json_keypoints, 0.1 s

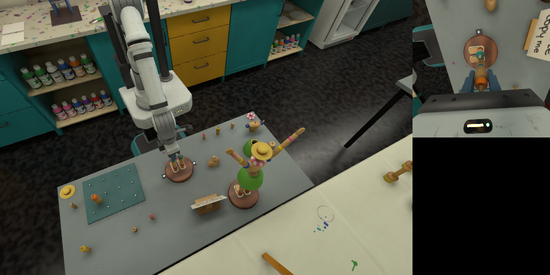R 462 -58 885, 0 0 -100, 100 -7 0, 28. Base. Camera 924 -171 1662, -49 30 -82, 51 86 1
{"arm": {"points": [461.4, -58.0, 1005.5, 437.6, -56.0, 885.5, 485.5, -59.4, 885.5]}, "base": [0.0, 0.0, 0.000]}

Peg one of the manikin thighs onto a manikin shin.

{"arm": {"points": [461.5, -58.0, 1004.4, 426.6, -55.1, 884.4, 496.4, -60.0, 884.4]}, "base": [0.1, 0.0, 0.000]}
